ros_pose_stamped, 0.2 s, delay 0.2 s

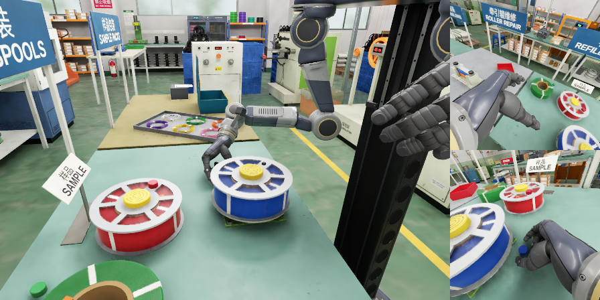R 398 -138 20, 1 71 -70, 100 -1 0, 26, tips 15 18 125, 15 75 125, 6 43 75, -10 40 66, -21 39 60. L 390 306 352, 39 -61 -69, -86 -50 -4, 96, tips 15 12 123, 21 -106 124, 4 -106 125, -13 -107 122, -28 -104 102. Base. Camera 660 478 428, -36 -83 -43, -92 40 0
right_pose: {position: {x: 0.3985, y: -0.1377, z: 0.0195}, orientation: {x: -0.654, y: -0.652, z: -0.274, w: 0.270}}
right_gripper: {position: 0.0258}
right_thumb: {thumb_x: 0.0149, thumb_y: 0.0184, thumb_z: 0.1245}
right_index: {index_x: 0.0148, index_y: 0.0750, index_z: 0.1250}
right_middle: {middle_x: 0.0063, middle_y: 0.0433, middle_z: 0.0745}
right_ring: {ring_x: -0.0098, ring_y: 0.0399, ring_z: 0.0664}
right_little: {little_x: -0.0213, little_y: 0.0394, little_z: 0.0597}
left_pose: {position: {x: 0.3900, y: 0.3063, z: 0.3522}, orientation: {x: 0.793, y: -0.465, z: 0.352, w: 0.178}}
left_gripper: {position: 0.0960}
left_thumb: {thumb_x: 0.0150, thumb_y: 0.0120, thumb_z: 0.1231}
left_index: {index_x: 0.0211, index_y: -0.1056, index_z: 0.1242}
left_middle: {middle_x: 0.0040, middle_y: -0.1062, middle_z: 0.1253}
left_ring: {ring_x: -0.0126, ring_y: -0.1069, ring_z: 0.1215}
left_little: {little_x: -0.0282, little_y: -0.1044, little_z: 0.1022}
base: {forward: 0.0000, left: 0.0000, turn_left: 0.000}

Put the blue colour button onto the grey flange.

right_pose: {position: {x: 0.3984, y: -0.1378, z: 0.0139}, orientation: {x: -0.654, y: -0.651, z: -0.275, w: 0.269}}
right_gripper: {position: 0.0218}
right_thumb: {thumb_x: 0.0153, thumb_y: 0.0234, thumb_z: 0.1245}
right_index: {index_x: 0.0148, index_y: 0.0720, index_z: 0.1250}
right_middle: {middle_x: 0.0063, middle_y: 0.0433, middle_z: 0.0748}
right_ring: {ring_x: -0.0098, ring_y: 0.0399, ring_z: 0.0667}
right_little: {little_x: -0.0210, little_y: 0.0397, little_z: 0.0593}
